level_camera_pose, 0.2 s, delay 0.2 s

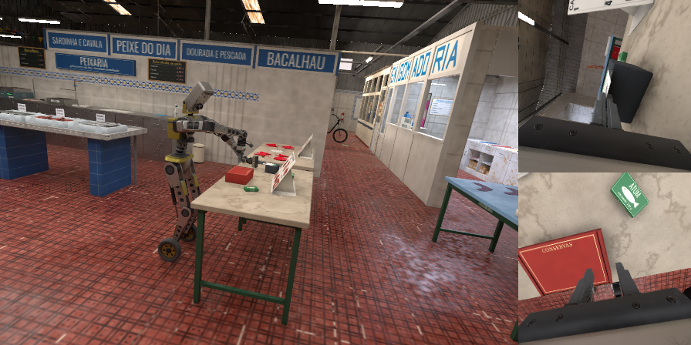R -97 515 2199, 0 100 0, -20 0 -98, 40. L 118 636 2696, 95 0 -31, 0 100 0, 0. Base. Camera 711, 3 26 96, 99 -10 0
R476629800500600500480500402040 L530659924595500469500600500000 B500500500

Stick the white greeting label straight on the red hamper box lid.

L524652926595500469500600499000
